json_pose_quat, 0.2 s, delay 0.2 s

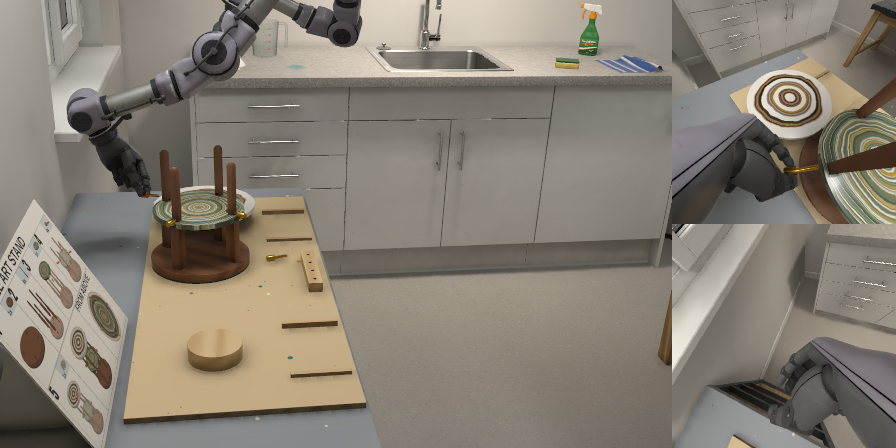R 430 -187 1144, 22 73 -65, 34 -68 -65, 27, tips 16 26 124, 22 68 126, 5 67 125, -11 40 66, -27 38 59. L 384 412 954, -49 40 -77, 2 89 45, 1, tips 16 -35 125, 21 -58 126, 5 -44 66, -12 -42 58, -28 -39 53. Base. Camera -372 2028 1629, 17 -90 -39, -98 -20 3
{"right": {"position": [0.430, -0.187, 1.144], "rotation": [0.381, -0.902, -0.115, -0.170], "gripper": 0.027, "thumb": [0.016, 0.026, 0.124], "index": [0.022, 0.068, 0.126], "middle": [0.005, 0.067, 0.125], "ring": [-0.011, 0.040, 0.066], "little": [-0.027, 0.038, 0.059]}, "left": {"position": [0.384, 0.412, 0.954], "rotation": [0.248, 0.051, -0.940, -0.228], "gripper": 0.001, "thumb": [0.016, -0.035, 0.125], "index": [0.021, -0.058, 0.126], "middle": [0.005, -0.044, 0.066], "ring": [-0.012, -0.042, 0.058], "little": [-0.028, -0.039, 0.053]}, "base": [0.000, 0.000, 0.000]}

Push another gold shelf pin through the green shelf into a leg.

{"right": {"thumb": [0.015, 0.025, 0.125], "index": [0.023, 0.068, 0.126], "middle": [0.005, 0.068, 0.125]}, "left": {"position": [0.381, 0.412, 0.955], "rotation": [0.237, 0.040, -0.944, -0.228], "gripper": 0.000, "thumb": [0.018, -0.043, 0.123], "index": [0.020, -0.049, 0.123], "middle": [0.005, -0.045, 0.066]}}
